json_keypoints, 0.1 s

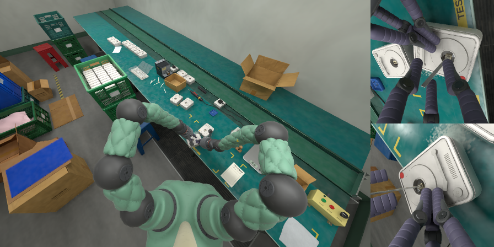R 490 -43 817, 43 54 -72, 46 -82 -34, 2. L 498 -7 862, 18 -43 -89, -77 50 -40, 30. Camera 46 7 1709, 56 6 -83, 10 -99 0
{"right": {"points": [438.2, -107.6, 903.8, 484.7, -33.8, 820.6, 494.7, -51.8, 813.2]}, "left": {"points": [476.3, 44.2, 968.1, 479.2, 5.3, 851.9, 517.7, -19.5, 871.9]}}

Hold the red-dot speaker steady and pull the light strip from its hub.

{"right": {"points": [437.6, -107.0, 893.6, 484.2, -34.7, 809.3, 493.2, -51.2, 802.5]}, "left": {"points": [478.5, 39.5, 956.6, 481.6, 0.6, 840.4, 520.0, -24.2, 860.5]}}
